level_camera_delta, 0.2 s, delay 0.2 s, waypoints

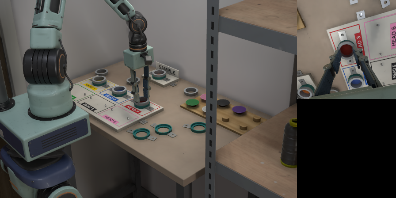R -64 816 1592, 1 100 0, -75 1 -66, 36. Base. Camera 876, -2 47 88, 100 5 0

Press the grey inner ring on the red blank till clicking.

R500506500500500500500 B500500500
